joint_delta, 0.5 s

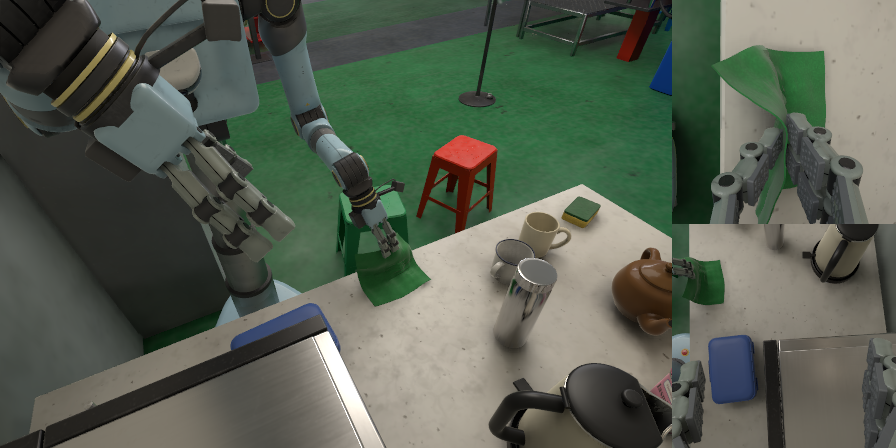R joints 83 -15 40 29 -107 118, 643 39 543, 6 53 -85, 100 -2 6, 104. L joints -13 10 112 -7 -80 -81, 371 344 82, 34 26 -90, 93 3 36, 2. Torso joints 602. Camera 939 10 768, -70 25 -67, 39 92 -7

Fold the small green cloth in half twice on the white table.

R500500499501500500499 L657483363508321433498
